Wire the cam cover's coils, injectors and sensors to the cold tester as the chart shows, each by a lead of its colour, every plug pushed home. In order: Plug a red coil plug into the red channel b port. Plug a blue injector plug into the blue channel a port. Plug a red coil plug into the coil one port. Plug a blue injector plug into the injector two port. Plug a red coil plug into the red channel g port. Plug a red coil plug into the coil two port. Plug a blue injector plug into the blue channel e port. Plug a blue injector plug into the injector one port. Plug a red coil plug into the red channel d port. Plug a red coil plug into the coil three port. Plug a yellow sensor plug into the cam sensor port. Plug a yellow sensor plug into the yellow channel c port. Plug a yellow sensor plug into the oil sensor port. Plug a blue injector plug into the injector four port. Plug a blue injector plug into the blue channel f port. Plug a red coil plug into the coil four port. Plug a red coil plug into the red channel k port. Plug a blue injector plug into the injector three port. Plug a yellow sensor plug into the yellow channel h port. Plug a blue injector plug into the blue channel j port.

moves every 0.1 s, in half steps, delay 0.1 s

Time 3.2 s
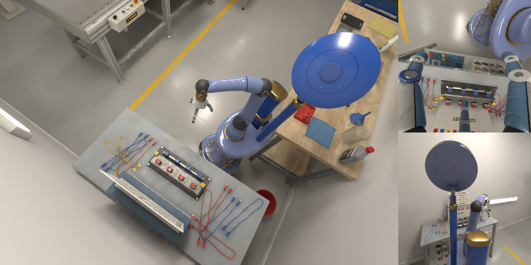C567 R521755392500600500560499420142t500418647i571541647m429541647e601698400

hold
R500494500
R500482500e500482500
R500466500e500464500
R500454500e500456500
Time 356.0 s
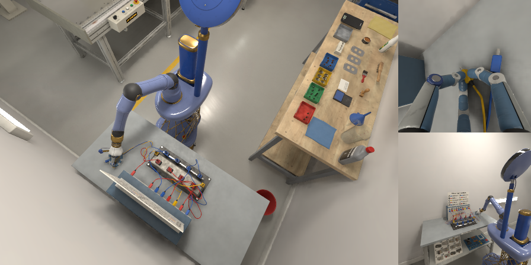C567 R382822316481567428494572569006t500493644i513507645m489503644e428714393

R500486500
R502462502i479489486m521493487
R506436504500502502500
R512412506500506502500
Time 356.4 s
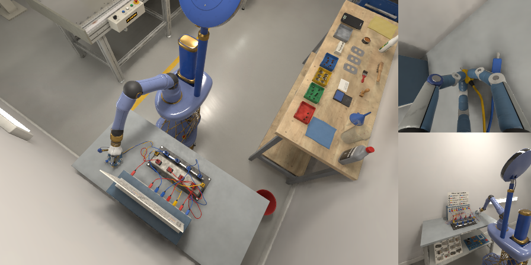C567 R382816317481567429494572569006t500494643i513507645m489503644e429711394

R520400512500508502500
R524396518500510502500t500513492i476487483m524492484
R530396520500510502500t500515491i473486480m527490481
R536398522500510502500t500517489i470484477m529489478
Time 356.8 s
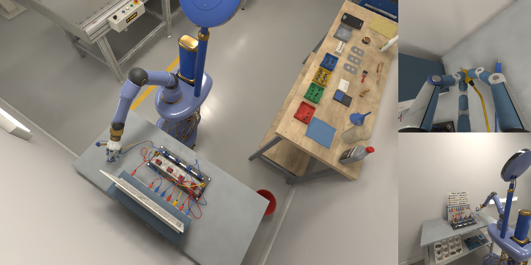C567 R387795320475567430497572569005t500494643i513507645m489503644e438697404

R546402523502510502500
R558408523502510502500
R570418521500510502500t500516490
R582428517500508502500m529490478
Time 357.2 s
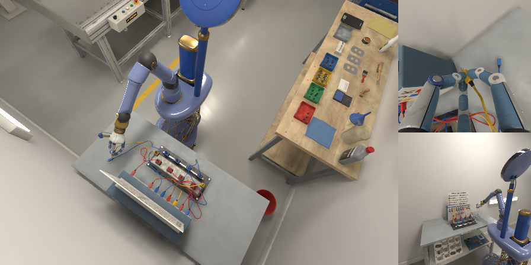C567 R397774325468566432501572569004t500495643i513507645m489502644e450684419

R590438513500508502500m530490477
R598448511502510502500
R604462503502510502500
R608474489500510504500
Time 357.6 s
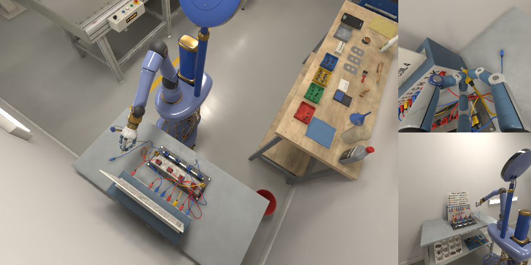C567 R417761328462565434505572569004t500495643i513508645m489503644e463678433

R604492473500510504500
R599510455500510502500
R587528439500510502500t500512492i472486479m528492480
R575540429498510504500t500507496i478489485m523496486
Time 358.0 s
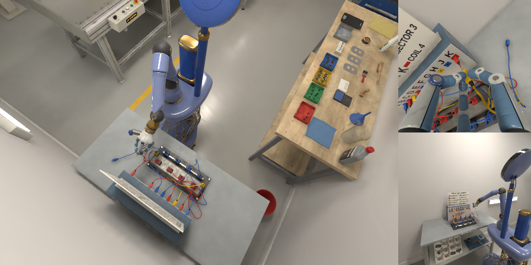C567 R439760321456564437508572568004t500495643i512508645m489503644e468678431

R561548421498508504500e491538398
R549552417498508502500t500509495i476488484m525495484
R531548418498508502500t500512493i473486481m528494481
R513540424498506504500t500514491i471485477m530492478
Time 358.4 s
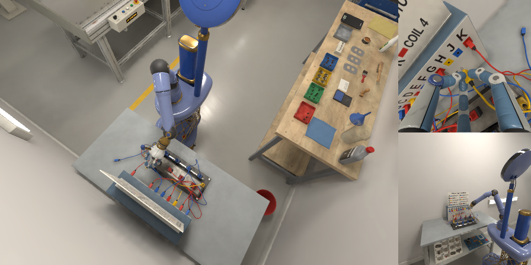C567 R451771304450563441512573567005t500495644i513508645m489503644e466686410

R495528438t500515491i469484476m531491477
R485516454t500514491m531491476
R484508472i469484475
R492502488t500511493i472485478m529493479
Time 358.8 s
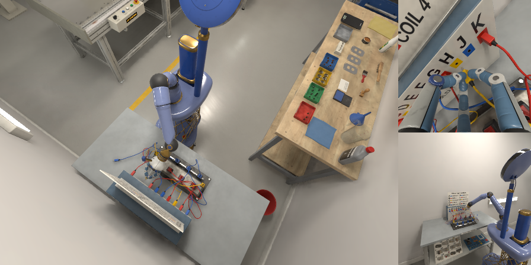C567 R450776292448562442513573567004t500495643i513508645m490503644e466695396

R498498498500500500500t500506497i477488484m524497485
hold
hold
R498500494492498504500
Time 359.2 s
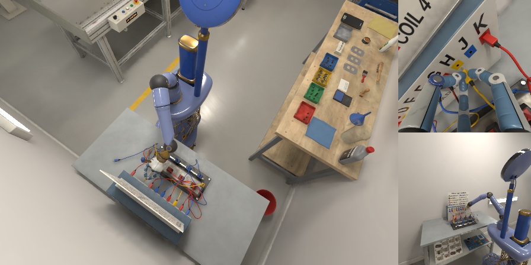C567 R450776291448562442513573567005t500495644i513508645m489503644e465696395

R500500490488496506500
R500500492492496504500
R496500494
Rt500505497
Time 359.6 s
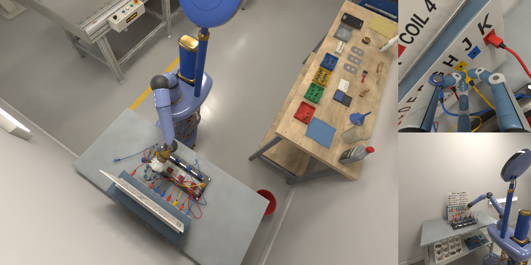C567 R449776289448557437509577563005t500495644i513508645m489503644e466696394

hold
hold
hold
R498500496t500506497i476489483m525497484
R498500494i475489483
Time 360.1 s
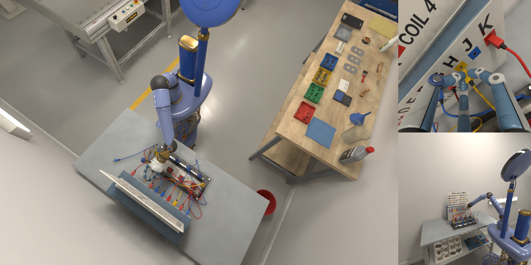C567 R449776289448557437509577563005t500494644i513508645m489503644e466696394

R496500492
R494500490
R490500486i475488483m526497484
R488500482t500507496i473486480m528495481
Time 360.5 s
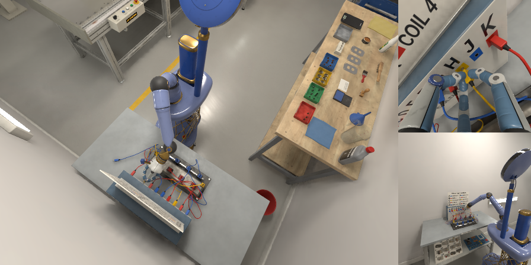C567 R448777287448557437509577563005t500495644i513509645m489503644e466697393

R488500482t500516489i474483481m525488482
R486502482t500518488i471481478m528486479
R488502484t500517488i471481477
hold
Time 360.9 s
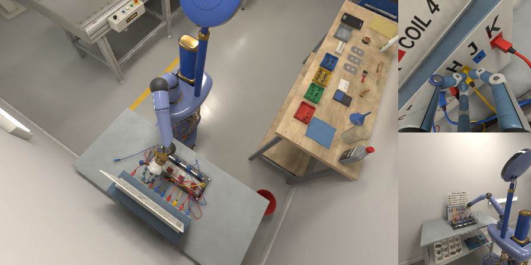C567 R447776285448558437509577563004t500497642i512510645m490504644e465699392

hold
R494502494t500512491i474482481m525488482
R498502498t500498499i488490492m511496493
R498502500t500482503i505500500m493507501
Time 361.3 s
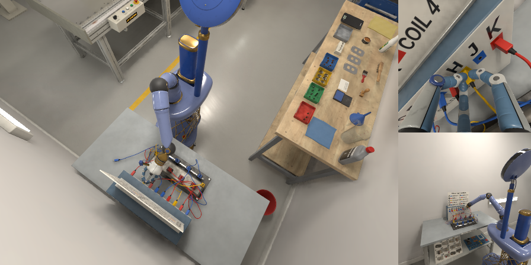C567 R447776285448558437509577563004t500497642i512510645m489503644e465699392

R500500500t500480504i512505501m487511502
R502500500t500476505i513506502m485513503
R504498504t500482504m485512503
R508490510t500482504i504502501m488508502
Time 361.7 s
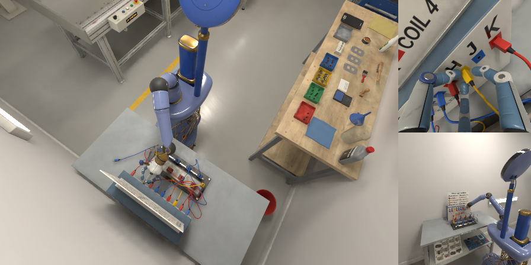C567 R447777286448557437509577563029t500483643i523513646m479512646e465698392

R512480520t500483504m492505501
R514468538500502500500t500486503
R509462556500506498500t500493501i499500499
R483466570500516492500t500504500i499500500m503497500
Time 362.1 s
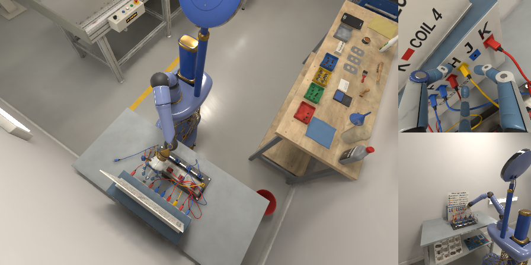C567 R450772292447557437510578562050t500464648i525514647m470519647e467694397

R453474575500524488500t500508499m505496500
R431484575498528488500m506496499
R419492573498530490500
R413500569498530490500
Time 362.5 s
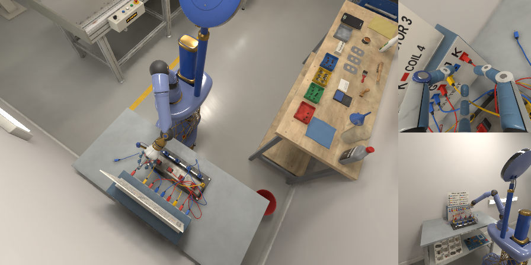C567 R439767308442560445526577558042t500471647i524514647m475515647e466686408

R413504567498530490500t500501500m501499500
R413514565498530490500
R413526559496530492500
R415544547496530494500
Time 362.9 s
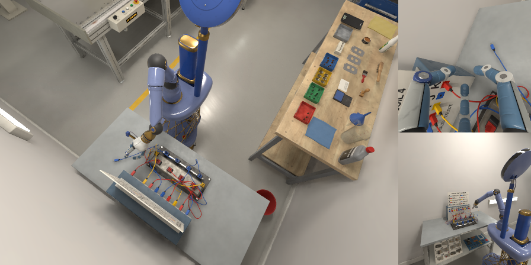C567 R420769323436564457544576548040t500472647i524514647m476514646e463683415

R424562535496530494500
R436580519496530494500
R446592507494530494500
R452598499494530496500
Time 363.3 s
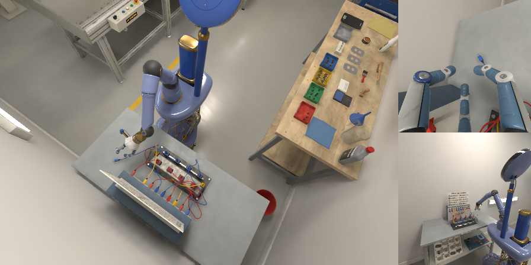C567 R404784329431566470557575534040t500472647i524514647m476514646e457687409

R456600495494530498500
R464596496494526498500
R470586496494522500500
R476570496496514500500
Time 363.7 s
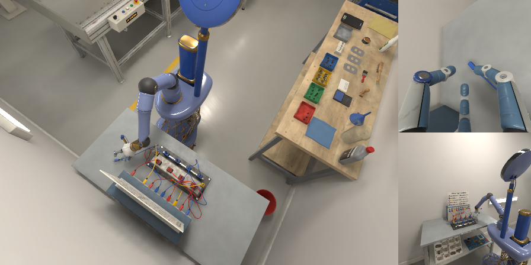C567 R395806329428567483565574518040t500472647i524514647m476514646e451701393

R484552496498506500500
R492528498
hold
hold
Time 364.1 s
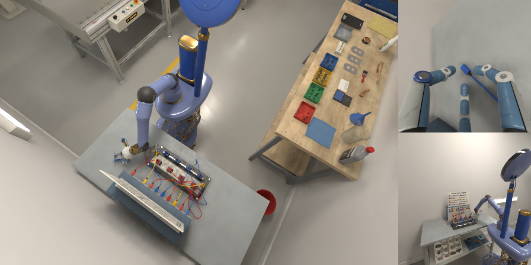C567 R392815328427567485565574514040t500472647i524514647m476514646e448709385

hold
R480506492t500503500i497498500m502499500
R462516486500498500500t500505500i495497500m504498500
R466524488t500505500
R482526494498498500500t500505500i495497500m504498500
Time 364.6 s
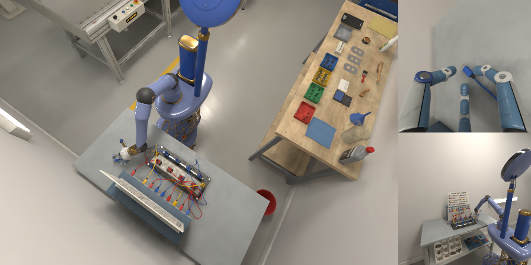C567 R388817326427567485565574514036t500474647i522513647m477513646e446712384

R494524498t500505500i495497500m504498500
R498520500t500505500i495497500m504498500
Rt500505500i495497500m504497500
R500504500t500505500i495498500m504499501
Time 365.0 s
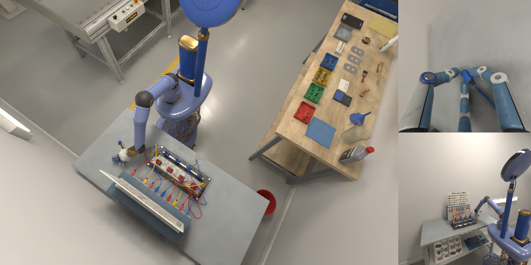C567 R385822326427567484565574514023t500481647i516509647m482509646e445716382

Rt500505500i495498500m504499501
Rt500505500i495498500m504499501
Rt500505500i499501500m500502500
Rt500505497i491496495m509497496
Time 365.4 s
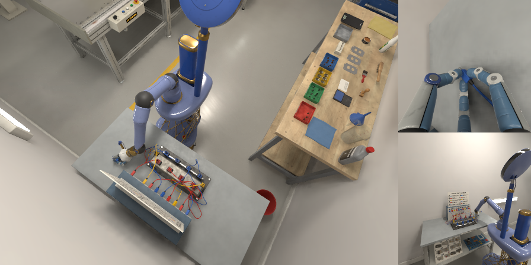C567 R385822325427567484565574514013t500487647i513506647m485506647e445716382

Rt500511493i482491488m518492489
Rt500514491i477488485m523489486
Rt500514490i474488481m526488482
Rt500516489i470486477m529487478
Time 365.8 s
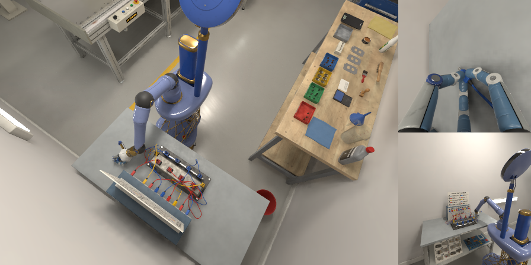C567 R385823326427567484565574514006t500493644i511504646m487504646e445716382

R500496500t500516489i470486476m530487477
R502478500t500515490i469486475m531487476
R506454500500496500500t500515491
R514432502500490498500i469487475
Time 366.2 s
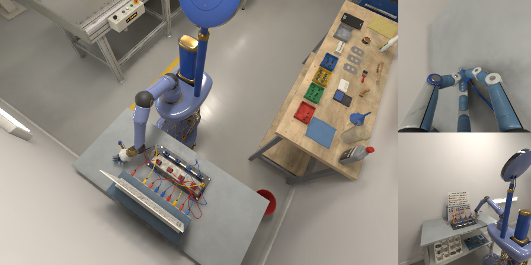C567 R385821325427567484565574514004t500494642i511503645m487504645e445715383

R522416504502482498500
R532410504502478498500
R542410503500478498500
R548412503500478498500
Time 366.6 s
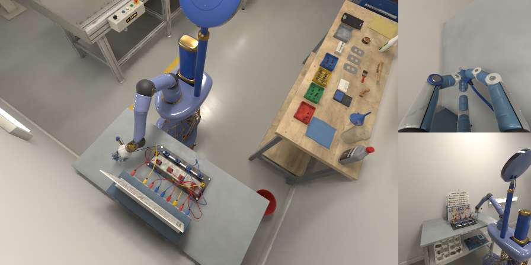C567 R390804326431568475564574522004t500495642i511503645m487504645e448701393

R554412503500476498500
R558416501500476498500t500514492i468487475m532488476
R558418499500476500500
R566430489500476500500
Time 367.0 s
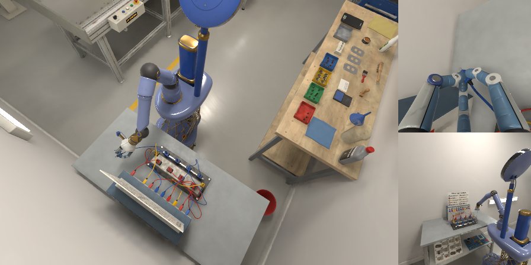C567 R402785326437568463559573533004t500495643i511503646m487504645e455688408

R574444481500476500500
R586468475500476500500t500512492i468488475
R594490475498476502500i469489476m531489477
R596500467498476502500t500511493i469489477m531489478
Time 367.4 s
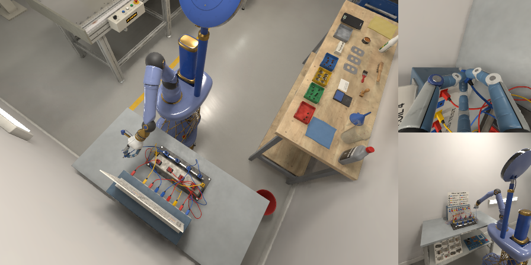C567 R419772323444567452552574543004t500495643i511504646m487504645e461683417

R591504459496476502500
R579508445496476504500
R563512435496476504500
R531514430498482502500t500510494i469489476m531489477
